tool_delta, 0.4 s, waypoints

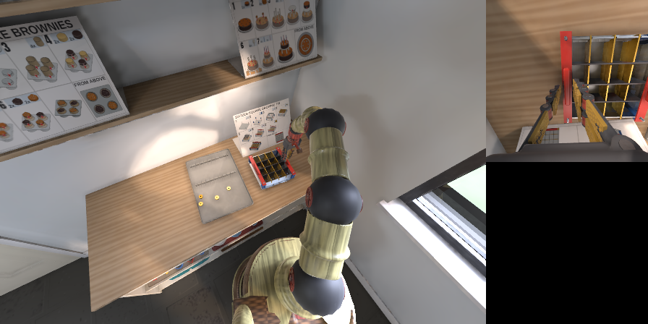R 284 951 685, 0 100 2, -92 0 -38, 27. Base. Camera 1866, 0 83 56, 100 0 0

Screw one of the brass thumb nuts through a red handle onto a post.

R506582461499501471507 B500499500
